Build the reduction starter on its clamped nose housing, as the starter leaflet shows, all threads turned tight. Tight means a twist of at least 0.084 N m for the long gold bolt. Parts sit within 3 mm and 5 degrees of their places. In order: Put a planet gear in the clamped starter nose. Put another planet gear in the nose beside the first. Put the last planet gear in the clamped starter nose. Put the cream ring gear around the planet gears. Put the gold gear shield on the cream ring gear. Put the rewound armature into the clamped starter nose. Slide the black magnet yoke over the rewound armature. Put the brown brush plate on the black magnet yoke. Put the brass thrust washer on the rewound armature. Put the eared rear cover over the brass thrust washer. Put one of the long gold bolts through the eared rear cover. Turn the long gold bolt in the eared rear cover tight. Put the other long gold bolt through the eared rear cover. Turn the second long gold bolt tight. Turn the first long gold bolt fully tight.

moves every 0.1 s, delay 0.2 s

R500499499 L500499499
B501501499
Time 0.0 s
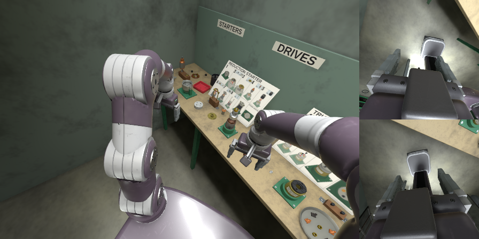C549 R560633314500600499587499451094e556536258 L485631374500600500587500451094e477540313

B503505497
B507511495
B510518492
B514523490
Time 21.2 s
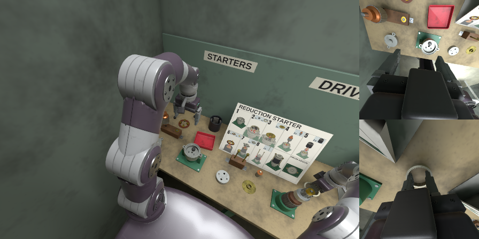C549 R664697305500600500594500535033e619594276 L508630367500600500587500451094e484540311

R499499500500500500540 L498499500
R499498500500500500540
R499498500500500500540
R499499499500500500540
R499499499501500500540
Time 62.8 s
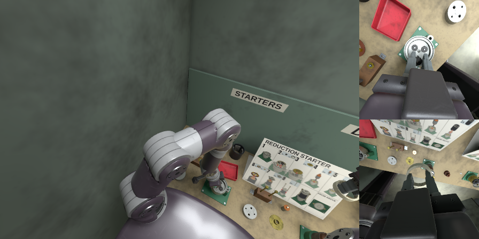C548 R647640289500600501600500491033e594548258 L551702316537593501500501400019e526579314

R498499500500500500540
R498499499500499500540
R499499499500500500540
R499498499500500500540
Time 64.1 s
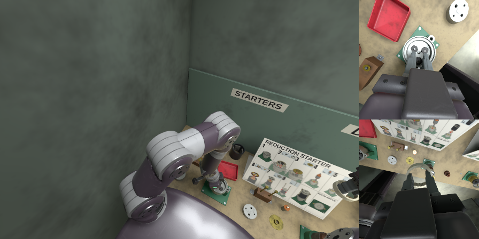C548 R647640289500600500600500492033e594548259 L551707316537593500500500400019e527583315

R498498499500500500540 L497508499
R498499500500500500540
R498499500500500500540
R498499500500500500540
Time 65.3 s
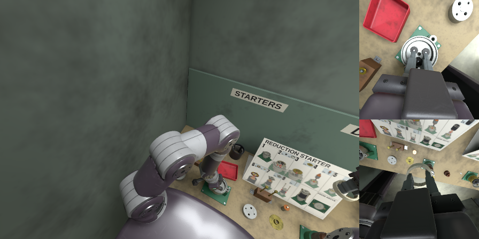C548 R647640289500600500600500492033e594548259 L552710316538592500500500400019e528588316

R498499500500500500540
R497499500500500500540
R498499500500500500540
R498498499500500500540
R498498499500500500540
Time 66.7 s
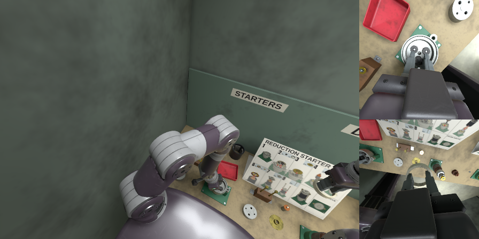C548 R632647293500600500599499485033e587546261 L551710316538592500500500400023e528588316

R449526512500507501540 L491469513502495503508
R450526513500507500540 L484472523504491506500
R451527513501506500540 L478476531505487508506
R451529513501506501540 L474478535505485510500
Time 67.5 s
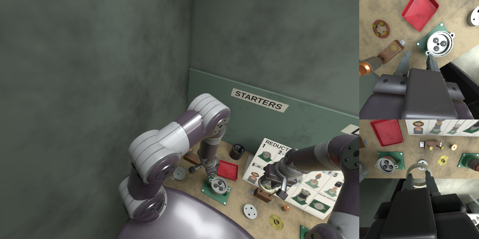C548 R592669304501600500595499467033e575551274 L540690332523596513521508403044e515566315

R468522509500504501540 L478488527495489506500
R469522508501504501540 L480489528495489505500
R464525509501504501540 L476488531494488505500
R460530510501505500540 L472488535493486506500
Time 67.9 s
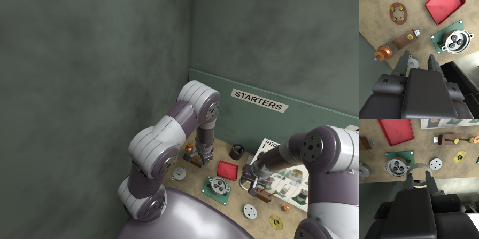C549 R576681308500600499592499461033e569559283 L531684344510599510537506407051e510562322

R460530511501505500540 L472490537494484504500
R465528510501504501540 L474494536497485503500
R473525507500503501540 L479496529499488502500
R481521504500503501540 L485498520499491502500
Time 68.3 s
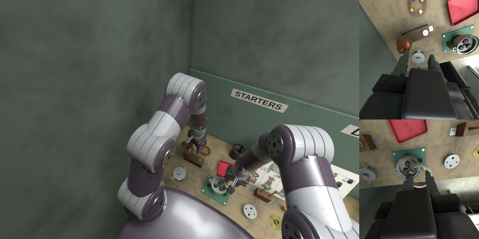C549 R562693312501600500589499454033e559568292 L521680358502600502554500416051e502561330

R490516502501502501540 L493498510500495501500
R496511500501500501540
R499505499501500500540
R500501499500500500540
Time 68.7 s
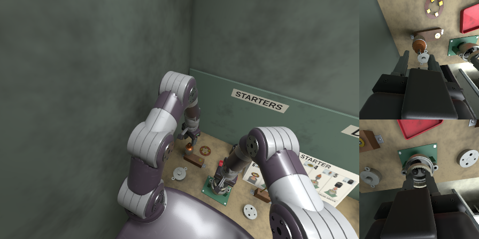C549 R554702314500600500587500451033e554576297 L515679367500600500565499424051e498563334

R500500499500500500540
R500499499500500500540
R500499499501500500540
R500499499500500500540
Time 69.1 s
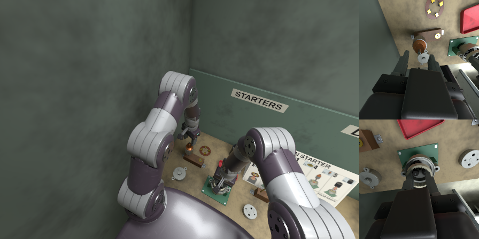C549 R553704314500600500587500451033e553578298 L514679368500600500565500424051e498562334

R500499499500500500540
R500499499500500500540
R500499499500500500540 L501499498
R500500499500500500540
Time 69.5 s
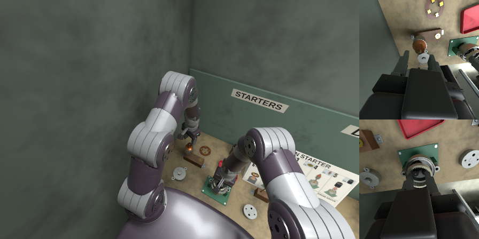C549 R553703314500600500587500451033e553578298 L514679368500600500565500424051e498563334

R500500499500500500540
R500499499500500500540
R500499499501500500540
R500499499501500500540
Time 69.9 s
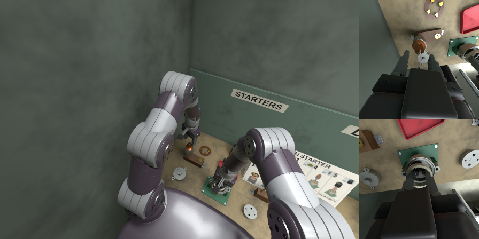C549 R553704314500600500587500451033e553578298 L515679367500600500565500424051e498562334

R500499498500500500540
R500499498500500500540
R500499499500500500540
R500499499500500500540
R500499499500500500540
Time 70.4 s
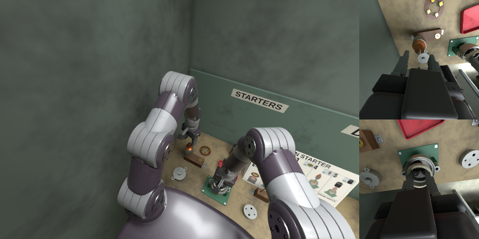C549 R553703314500600500587500451033e553578298 L515679367500600500565500424051e498562334

R500500499500500500540
R501500499500500500540
R501499499500500500540
R500499499500500500540
R500499499500500500540
R500499499500500500540
R500499498500500500540
R500499498501500500540
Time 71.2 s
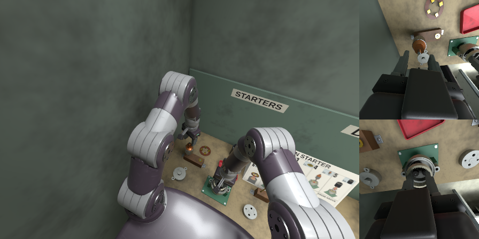C549 R553703314500600500587500451033e553578298 L515679367500600500565500424051e498562334

R500499499501500500540
R500499499500500500540
R500499499500500500540
R500500499500500500540
R500500499500500500540
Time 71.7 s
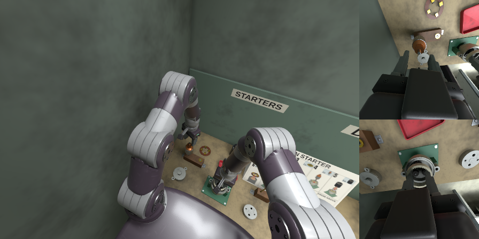C549 R553703314500600500587500451033e553578298 L515679367500600500565500424051e498562334

R500499499500500500540
R500499499500500500540
R500499499500500500540
R500499499500500500540
R500499499500500500540
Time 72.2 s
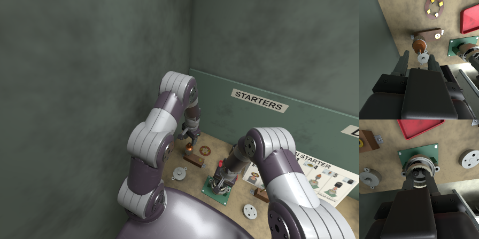C549 R553704314500600500587500451033e553578298 L515679367500600500565500424051e498562334

R500499498500500500540
R500499498500500500540
R500499499500500500540
R500500499500500500540
R500500499501500500540
R500499499501500500540
R500499499500500500540
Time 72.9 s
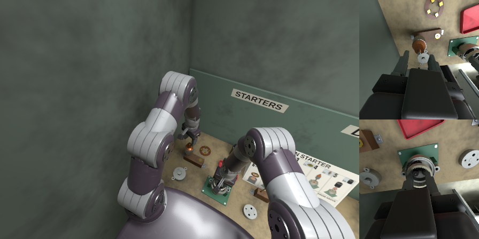C549 R553704314500600500587500451033e553578298 L515679367500600500565500424051e498562334

R500499499500500500540
R500499499500500500540
R500499498500500500540
R500499499500500500540
R500499499500500500540
R500499499500500500540
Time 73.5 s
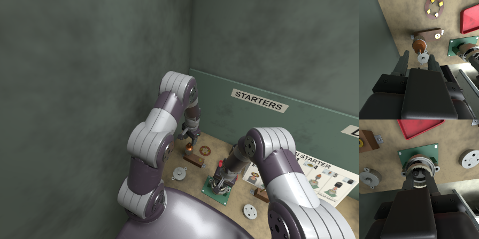C549 R553703314500600500587500451033e553578298 L515679367500600500565500424051e498562334

R500500499500500500540
R500500499500500500540
R500499499500500500540
R500499498500500500540
R500501498500500500540 L501500499500498500500
R501507498500500500540 L501501499500493500500
R502512499500500500540 L500503499500489500500
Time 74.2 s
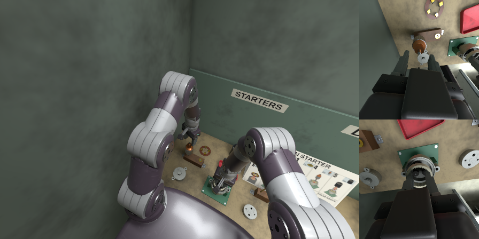C549 R553703314500600500587500451033e553578298 L515679367500600500565500424051e498562334

R502514499500500500540 L500504498500486500500
R501512499501500500540 L500505498500484500500
R500511498501500500540 L500505499500483500500
R500509498500500500540 L500506499500485500500
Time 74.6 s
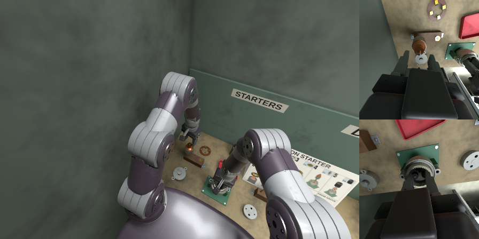C549 R554708314500600500587500451033e554582300 L515680367500600500575500434051e499564335

R500504499500500500540 L500511499501491500500
R500504499500500500540 L501516499501496500500
R500504499500500500540 L501520499500499500500
R500504499501500500540 L500520499
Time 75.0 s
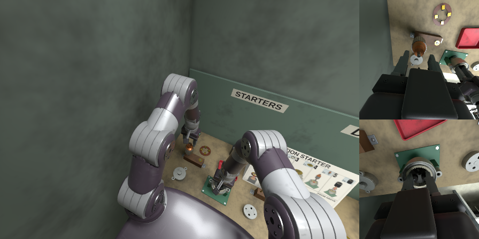C548 R554710315500600500587500451033e554584302 L515684368500600500587500450051e500566337

R500504499501500500540 L500517499
R500504499501500500540 L500512499
R500504499501500500540
R500504499501500500540 L500501499
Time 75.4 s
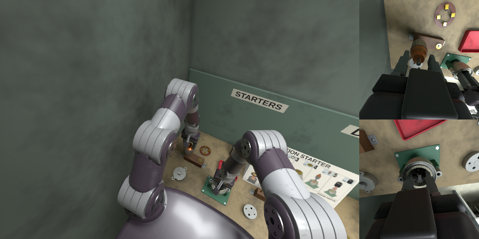C549 R554710314500600500587500451033e554584301 L515692368500600500587500451051e501572340

R500504499500500500540
R500504499500500500540 L500499499500500500460
R500504499501500500540 L501499500500500500460
R500504499501500500540 L500499500500500500460
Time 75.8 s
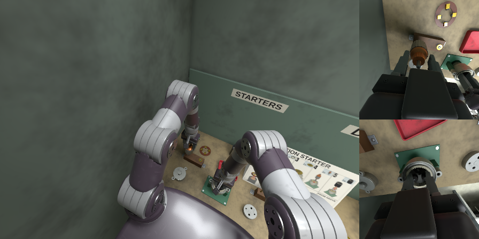C548 R554710315500600500587500451033e554584301 L515694368500600500587500451051e502574341

R500504499501500500540 L500499499
R500504499500500500540
R500504499500500500540 L500499499500500500460
R500504499500500500540 L500500499500500500490
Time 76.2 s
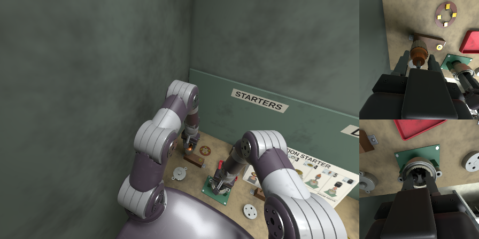C548 R554710314500600500587500451033e554584301 L515693368500600500587500451044e502574341

R500504499501500500540 L500500499500500500490
R500504499501500500540 L500500499500500500490
R500504499500500500540
R500504499500500500540
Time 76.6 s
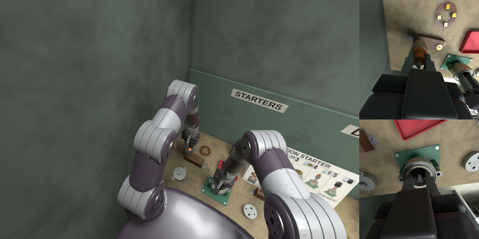C548 R554710315500600500587500451033e554584301 L515693368500600500587500451030e502573341

R500504499501500500540
R500504499501500500540
R500504499500500500540
R500504499500500500540
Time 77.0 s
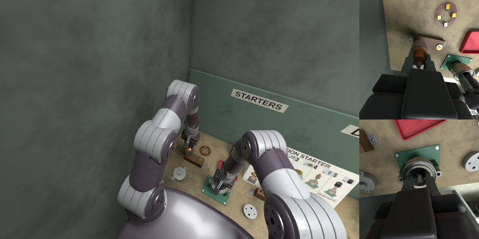C548 R554710314500600500587500451033e554584301 L515693368500600500587500451030e502573341

R500504499500500500540
R500504499501500500540
R500504499501500500540
R500504499500500500540
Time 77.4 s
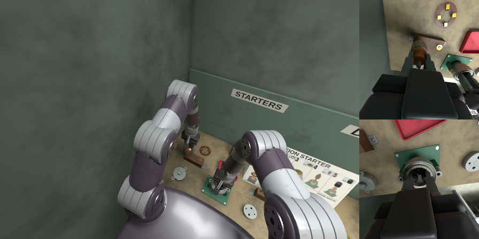C548 R554710314500600500587500451033e554584301 L515693368500600500587500451030e502573341

R500504499500500500540
R500504499500500500540
R500504499501500500540
R500504499501500500540
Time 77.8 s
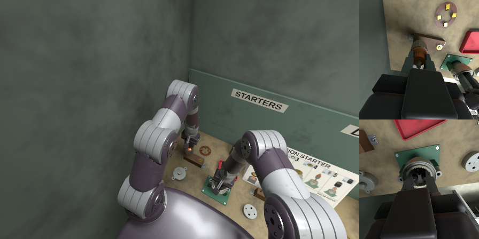C548 R554710315500600500587500451033e554584301 L515693368500600500587500451030e502573341

R500504499500500500540
R500504499500500500540
R500504499500500500540
R500504499501500500540
